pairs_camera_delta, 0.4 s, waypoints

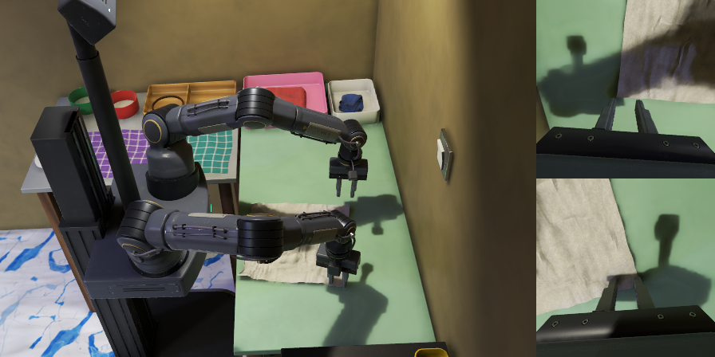R 194 285 1665, 7 73 68, 94 19 -30, 27. L 238 43 1835, 0 75 66, -100 -6 7, 31. Base. Camera 1368, -6 -73 -68

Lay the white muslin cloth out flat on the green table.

R: position x=+4 y=+1 z=-1 rotation rx=-0.4 ry=+0.4 rz=-0.4 grip=+4 | L: position x=+0 y=+0 z=+0 | base forward=+0 left=+0 turn_left=+0.0
